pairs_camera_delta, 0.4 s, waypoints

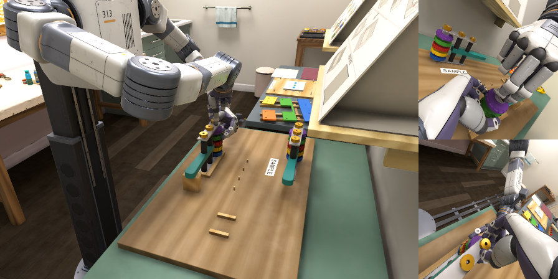R 19 -66 1002, 1 89 46, -10 -46 88, 18, tips 14 30 124, 24 63 126, 7 63 125, -10 41 60, -21 40 54. L 24 -18 1033, -54 67 -52, -82 -26 51, 32, tips 15 -14 124, 15 -77 125, 6 -45 63, -10 -43 56, -22 -42 51. Base. Camera 567, -1 -89 -46

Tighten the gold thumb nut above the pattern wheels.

R: position x=-2 y=+0 z=+1 rotation rx=+0.3 ry=+34.8 rz=+18.2 grip=-15 thumb thumb_x=+1 thumb_y=+6 thumb_z=-1 index index_x=+0 index_y=-3 index_z=-1 middle middle_x=+0 middle_y=-1 middle_z=-1 ring ring_x=+0 ring_y=+1 ring_z=-2 little little_x=+0 little_y=+1 little_z=-1 | L: position x=+0 y=+0 z=+0 rotation rx=+0.1 ry=+0.0 rz=+0.0 grip=-15 thumb thumb_x=+0 thumb_y=-16 thumb_z=-2 index index_x=+2 index_y=+16 index_z=-3 middle middle_x=+0 middle_y=+0 middle_z=+0 ring ring_x=+0 ring_y=+0 ring_z=+0 little little_x=+1 little_y=+1 little_z=+1 | base forward=+0 left=+0 turn_left=+0.0
